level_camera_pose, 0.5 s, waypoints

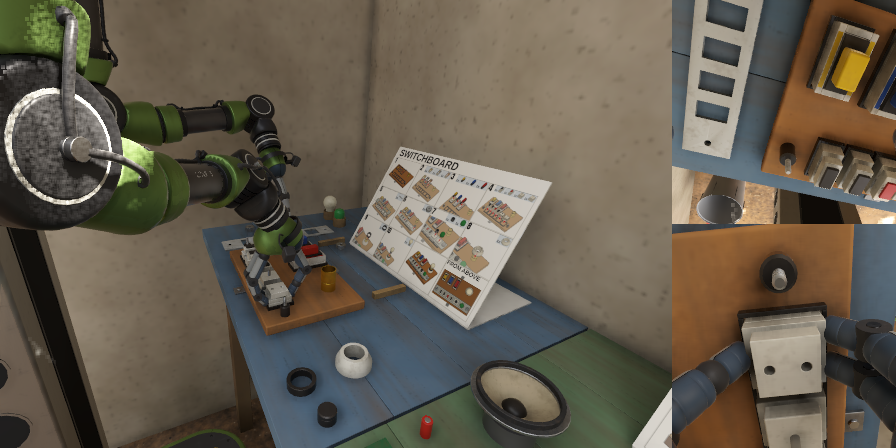R -100 366 569, -4 100 -3, -89 -5 -45, 38, tips 0 -26 144, 12 28 146, -12 28 146. L -153 289 843, 0 100 0, 61 0 -79, 126, tips 0 75 145, 12 -73 147, -12 -73 147. Base. Camera 1226, 1 36 93, 100 -3 0
R475591392496600497411495455038t500500500i500500500m500500500 L462572461500600500561500421126t500500500i500500500m500500500 B500500500

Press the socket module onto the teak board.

R475592392496600497411495455048t500495500i500504500m500504500
